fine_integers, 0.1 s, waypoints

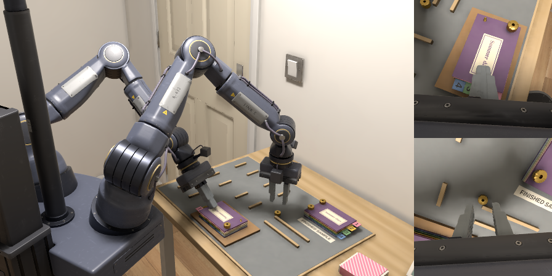R 421 -434 69, 0 0 -100, 11 -99 0, 28. L 312 -269 54, -9 -64 -76, -99 13 0, 0. Base. Camera -619 -853 805, 76 49 -44, 53 -85 -2
42099,-43426,6852,31353,1685,76,2783,31177,-26878,5406,16768,-19103,6161,0,0,0,0

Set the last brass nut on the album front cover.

42021,-43404,3633,31352,1431,44,2783,31079,-26746,4949,16908,-19068,6166,23,5,-3,-2
